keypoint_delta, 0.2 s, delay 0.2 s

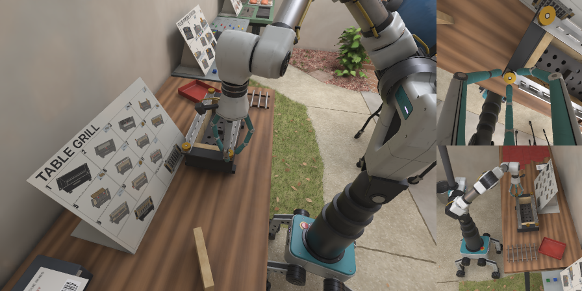R 44 466 445, 0 100 -1, 23 0 97, 37, tips 0 -25 199, 22 12 199, -21 12 200. Base. Camera 1462, 2 70 71, 100 -3 0

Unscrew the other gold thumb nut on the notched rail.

R500501500499501496503501505t500500500i500500500m500500500 B500500500
